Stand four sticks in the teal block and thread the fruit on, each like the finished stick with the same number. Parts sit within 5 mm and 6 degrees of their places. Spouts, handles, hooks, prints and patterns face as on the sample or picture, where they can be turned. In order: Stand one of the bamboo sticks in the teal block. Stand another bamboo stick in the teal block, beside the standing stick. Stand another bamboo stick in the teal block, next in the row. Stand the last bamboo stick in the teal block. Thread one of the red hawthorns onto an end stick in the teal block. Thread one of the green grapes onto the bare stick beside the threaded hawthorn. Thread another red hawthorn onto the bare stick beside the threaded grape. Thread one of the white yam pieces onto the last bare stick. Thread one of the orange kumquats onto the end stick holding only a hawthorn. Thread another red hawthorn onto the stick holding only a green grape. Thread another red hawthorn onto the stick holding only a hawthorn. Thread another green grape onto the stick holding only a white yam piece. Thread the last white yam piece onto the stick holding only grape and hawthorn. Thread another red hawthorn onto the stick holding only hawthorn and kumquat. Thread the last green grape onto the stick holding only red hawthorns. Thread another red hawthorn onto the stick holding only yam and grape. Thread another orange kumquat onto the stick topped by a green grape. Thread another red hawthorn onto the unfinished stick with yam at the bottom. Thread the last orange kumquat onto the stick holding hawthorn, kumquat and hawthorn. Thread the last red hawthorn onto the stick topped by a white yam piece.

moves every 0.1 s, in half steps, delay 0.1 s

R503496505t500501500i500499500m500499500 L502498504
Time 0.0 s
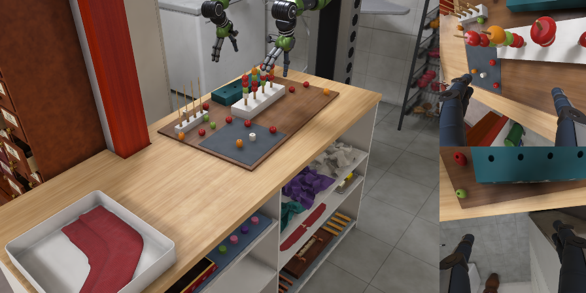C534 R495678712500600500431500427126t500425646i512574647m488574647e531593765 L545669633467588465560548564126t500575645i512426647m488426647e612607705

R498496505499504503500t500509500i500491500m500491500 L503498501
R491494504501508506500t500512500i500488500m500488500 L507496501498500501500
R478492504502516513500t500511500i500489500m500489500 L512496497497498504500
R466488503502522519500t500510499i500490499m500490499 L516496497
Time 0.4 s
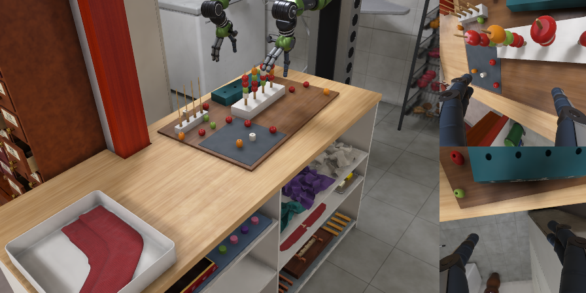C534 R494678712498600500430499429111t500435646i512563647m488563647e531593766 L546669633467588465560548564126t500575645i512426647m488426647e613607705

R456486506501530524500t500511500i500489500m500489500 L520496495495496504500
R450482507502534528500t500511500i500489500m500489500 L522492496495496504500
R446480508501538529500t500512500i500488500m500488500 L526492494494496505500
R444476509501540529500t500511500i500489500m500489500 L528492493494496505500
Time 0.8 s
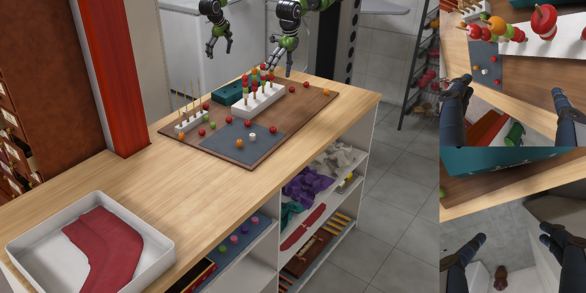C534 R486676712485599503419490442086t500448646i512551647m488551647e530594766 L549669632466586462557551564126t500575645i512426647m488426647e615609706

R446476513501542529500t500511500i500489500m500489500 L528492493494496505500
R448476512501544529500t500511500i500488500m500488500 L527490496494494505500
R451474513500544527500t500512500i500488500m500488500 L527490496494494505500
R453474514499544525500t500512500i500488500m500488500 L528490498494494505500
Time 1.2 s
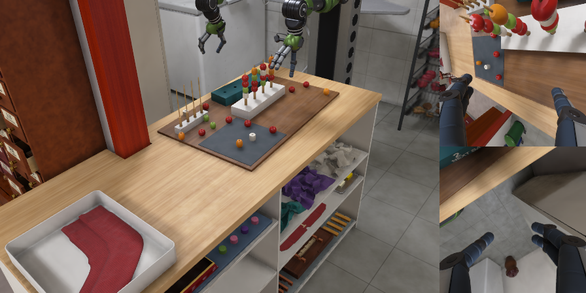C534 R475672713469595510410474466055t500463646i512535647m488535647e529594768 L553667630464583458554555564126t500575645i512426647m488426647e620614709

R455472517499544525500t500512500i500488500m500488500 L530490497494496505500
R458472518498544523500t500503499i500497499m500497499 L530490497494496505500
R460472519498544523500t500511497i500491498m500491498 L528488498494496505500
R462470518497544521500t500502500i500498500m500498500 L528488498494496505500
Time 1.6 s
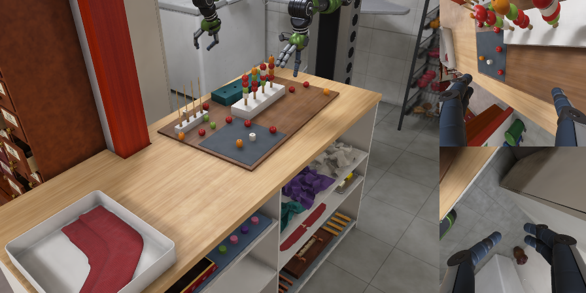C534 R467668716460590519408461490035t500473645i512526646m488526646e528595770 L558666629463581454550559563126t500575645i512426647m488426647e624617712

R465470519495546522500t500510498i500492499m500492499 L529488499493496503500
R468470520494546521500t500500501i500499501m500499501 L531488500493496503500
R470470521494546521500t500505499i500496499m500496499 L531486500493496503500
R472470520494546519500t500497502i500501501m500501501 L530486501494494505500
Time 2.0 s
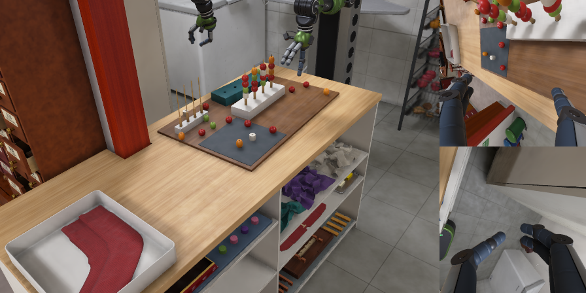C534 R462664719456586527413452512025t500479644i512521646m488521646e527596771 L562664629462578451548562562126t500575645i512426647m488426647e627619714

R475470521494546519500t500498501 L530486503
R476472520493548517500 L530486503495496504500
R479472521493548517500 L530484503494496505500
R481472520492548515500 L531484505494496505500
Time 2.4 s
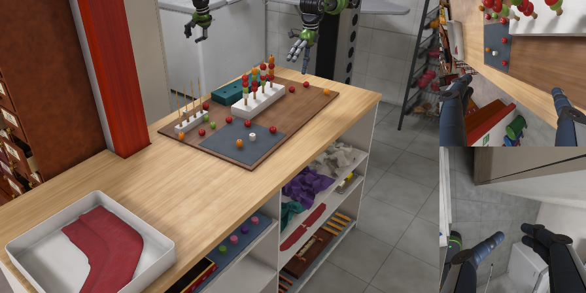C534 R457659722456582536425444536027t500477645i512522647m488522647e527597773 L567662629461576447545565561126t500575645i512426647m488426647e631621717

R483472519491548513500 L531482505494494505500
R485472519489548514500 L532484507493494503500
R486472518488548512500 L531482505493494503500
R490474516488546512500 L532482507493496503500
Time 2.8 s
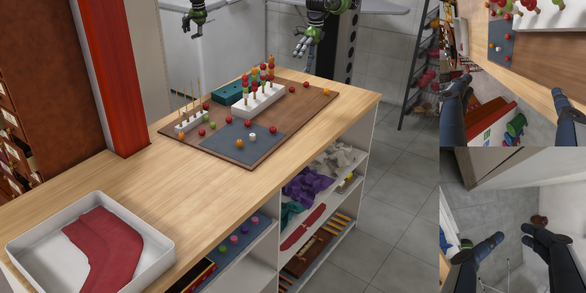C534 R454654725461581544446442560028t500477645i512522647m488522647e526598775 L573659629461572443540569560126t500575645i512426647m488426647e635624721

R492474515487546511500 L532480507494496505500
R491474513486546511500 L531482509494496505500
R493476512485548510500 L531480509494496505500
R494476512485548510500 L531480509493496503500
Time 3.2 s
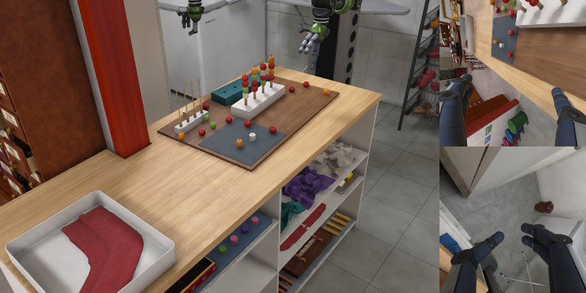C534 R452650727469583547468444577028t500477645i512522647m488522647e525599776 L578656630460569439537572558126t500575645i512426647m488426647e639626725

R495476509484548508500 L533480508493496503500
R496478506483546506500 L532480511493496503500
R496478506481546507500 L532478511493496503500
R497478504480546505500 L532478511493494503500
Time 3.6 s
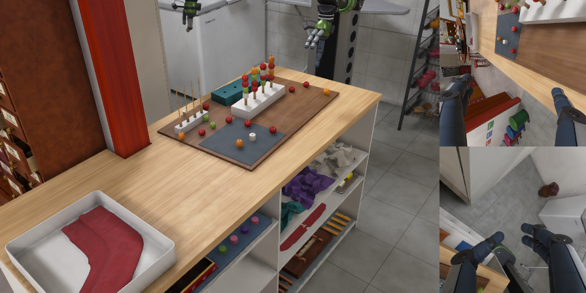C534 R451647728477586546489450586028t500477645i512522647m488522647e525599777 L582653631460566436535575556126t500575645i512426647m488426647e641627728

R497476504480546505500 L533478513493494503500
R498476501479546503500 L533478513494494505500
R497478499479544503500 L531478514494496505500
R498478496479540503500 L528478513
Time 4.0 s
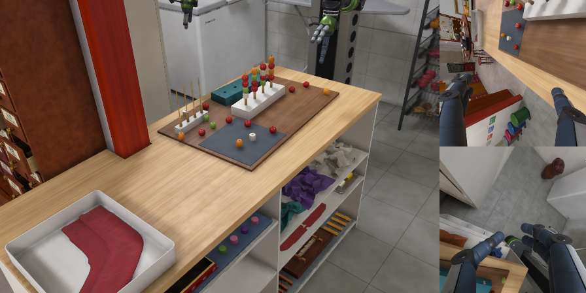C534 R451643728488591540518462591028t500477645i512522647m488522647e524600780 L588649633461562432531578554126t500575645i512426647m488426647e645629733

R498482496484534503500 L526480512495498503500
R499484498486526503500 L520484510
R500490500491518500500 L514490506496498502500
L509494505498498501500
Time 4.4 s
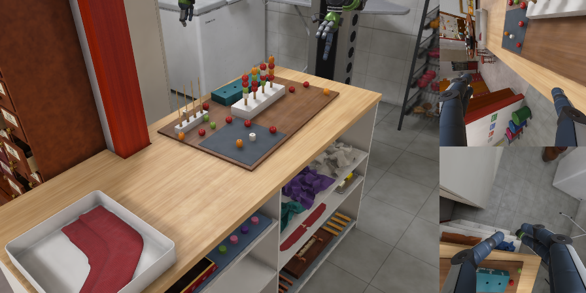C534 R450641727493594534533470590028t500477645i512522647m488522647e524601781 L591647635461560430529580553126t500575645i512426647m488426647e647630735

R501496502498504501500
hold
hold
hold
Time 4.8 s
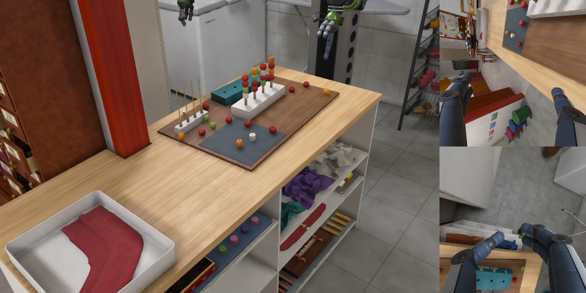C534 R450640727493594533535471589028t500477645i512522647m488522647e524601781 L592646635461560430529580552126t500575645i512426647m488426647e648630736

hold
hold
R504498505 L502498504
hold
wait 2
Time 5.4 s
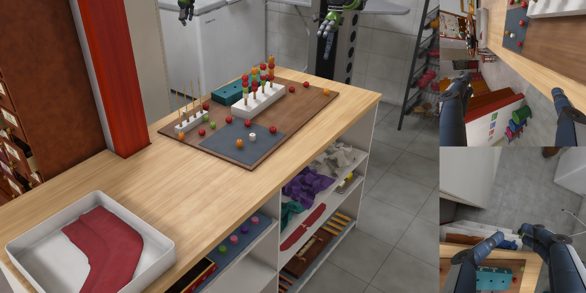C534 R451640727493594533535471589028t500477645i512522647m488522647e524601781 L592646635461560430529580552126t500575645i512426647m488426647e648630736

hold
B500501500
B499505499
B498511497
B496517495
B495523493
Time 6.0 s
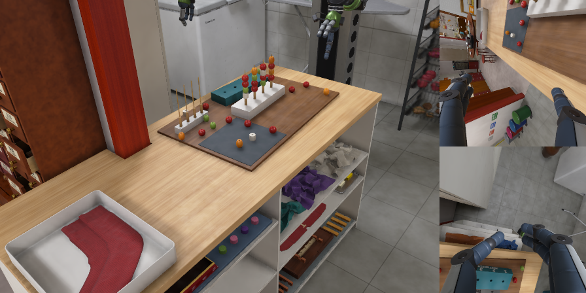C534 R452641727494594533536471589028t500477645i512522647m488522647e527601780 L593646634461560430529580552126t500575645i512426647m488426647e651630734

B494528492
B493533491
B492538490
B492543488
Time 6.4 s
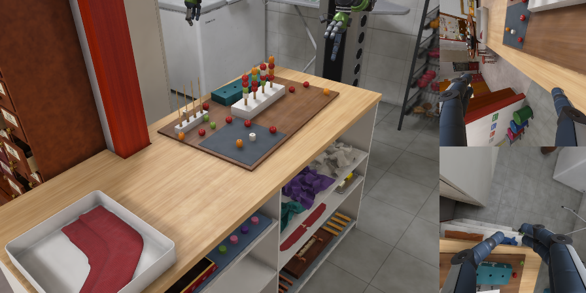C534 R462640725494594533538471588028t500477645i512522647m488522647e538601775 L600646628459560431530580552126t500575645i512426647m488426647e660630726

B491547486
B490551485
B489555485
B488559484
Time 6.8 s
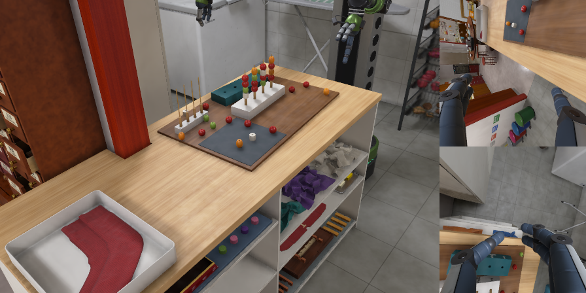C534 R473640721495594533541471587028t500477645i512522647m488522647e551601770 L609646620457560432532580550126t500575645i512426647m488426647e671630717

B488563483
B487565482
B487568481
B486570480
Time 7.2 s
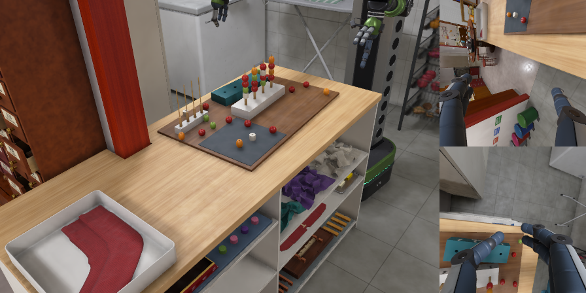C534 R494640714497594534546471584028t500477645i512522647m488522647e577601757 L624646605453560435535580549126t500575645i512426647m488426647e694630696

B486572480
B486572480
B486573479
B486574479
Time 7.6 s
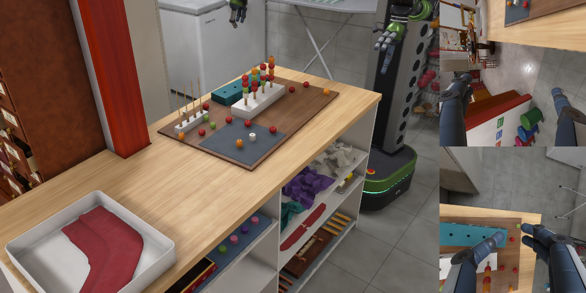C534 R513640706499594534550471582028t500477645i512522647m488522647e594601747 L636646591450560437537580547126t500575645i512426647m488426647e708630681

B486574479
B486573480
B486572480
B486571480
